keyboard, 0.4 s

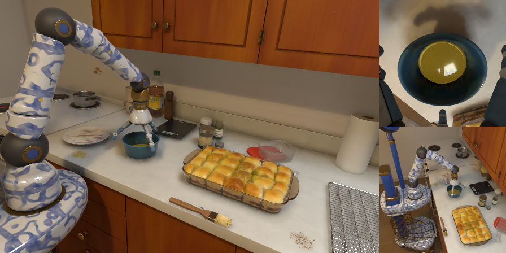R -174 433 889, 1 100 1, 100 -1 9, 142, tips 0 -109 127, 96 55 129, -96 55 129. Camera 486, 3 37 93, 100 -7 0

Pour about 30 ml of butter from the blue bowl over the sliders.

> f1 w1 thumb 0 11 9 index -10 -6 7 middle 10 -6 7
